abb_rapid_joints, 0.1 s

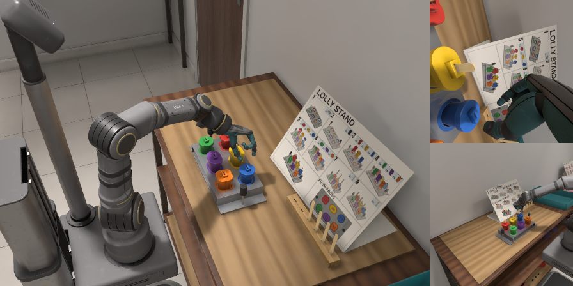R joints -65 -5 -34 119 -60 52 50, 456 78 150, 10 -50 -86, 99 8 7, 19, tips 13 18 104, 13 61 105, 5 37 62. Torso joints 425. Base. Camera 49 -765 1046, 25 70 -67, 94 -34 0
MoveAbsJ [-64.9,-4.8,-34.4,118.5,-60.1,51.7,49.7], vmax, fine, tool0;
g_MoveTo 18.7;
Set_thumb [12.8,17.5,104.3];
Set_index [12.8,61.1,105.3];
Set_middle [4.8,36.5,61.7];
Set_torso [424.7];
Set_base [0.0,0.0,0.0];

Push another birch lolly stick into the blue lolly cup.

MoveAbsJ [-64.6,-3.3,-34.0,120.0,-63.8,52.1,49.7], vmax, fine, tool0;
g_MoveTo 18.8;
Set_thumb [13.1,16.9,104.3];
Set_index [12.6,60.8,104.9];
Set_middle [4.7,36.7,62.0];
Set_base [0.0,-0.3,0.0];
